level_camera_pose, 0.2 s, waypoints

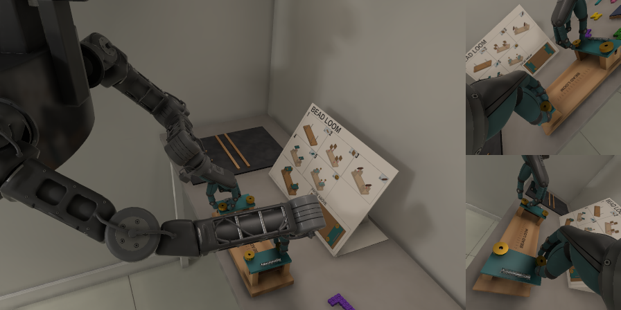R 129 767 720, 0 100 -1, -12 1 99, 23, tips 15 27 125, 24 64 126, 6 66 125, -10 40 66. L -26 766 874, 0 100 1, -99 0 -12, 25, tips 15 -26 124, 24 -67 125, 7 -66 125, -10 -40 66. Base. Camera 866, 0 56 83, 100 0 0
R532692430500600499488501599023t500500500i500500500m500500500r500500500 L494692469500600501401500488025t500500500i500500500m500500500r500500500 B500500500

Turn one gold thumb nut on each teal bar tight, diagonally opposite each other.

R532692430500600500489500599020t500499500i500497500m500495500 L494692469500600501401500489018t500499500i500504500m500505500
